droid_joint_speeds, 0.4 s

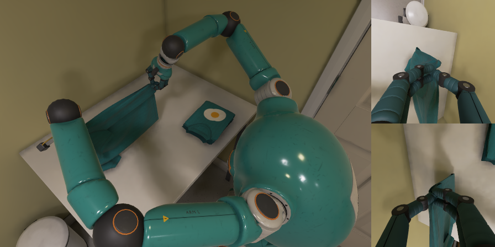R joints 144 70 -87 110 90 -93 -91, 548 -180 1045, 46 -18 -87, -81 30 -49, 0, tips 0 -6 143, 12 7 144, -12 8 145. L joints 138 67 -90 79 -79 70 23, 684 181 1046, 47 -17 -86, 81 -30 50, 0, tips 0 7 143, 12 -6 145, -12 -7 145. Torso joints 361. Base. Camera 184 489 1646, 21 -63 -75, -95 -33 1

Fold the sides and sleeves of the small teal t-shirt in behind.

[-0.14, -0.02, -0.13, -0.11, -0.16, 0.21, -0.09, 1.00, 0.000, 0.000, 0.000, 0.000, 0.000, 0.000, 0.000, 0.000, 0.000, -0.11, -0.21, -0.09, -0.27, 0.01, -0.17, -0.10, 1.00, 0.000, 0.000, 0.000, 0.000, 0.000, 0.000, 0.000, 0.000, 0.000, 0.001, 0.000, 0.000, 0.000]
